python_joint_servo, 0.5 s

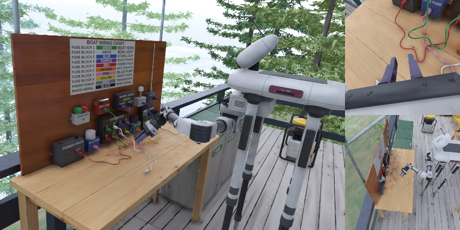R joints -91 96 92 133 133 85 -93, 669 265 139, 48 53 -70, 74 -68 0, 26. Torso joints 613. Base. Camera -112 1384 732, 44 -85 -30, -87 -49 11
arm.servo_j([-1.585, 1.675, 1.610, 2.314, 2.318, 1.491, -1.625])
arm.gripper.move(0.026)
torso.move(0.613)
base.move(0.000, 0.000, 0.000)

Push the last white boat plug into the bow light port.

arm.servo_j([-1.613, 1.654, 1.825, 2.441, 2.409, 1.733, -2.062])
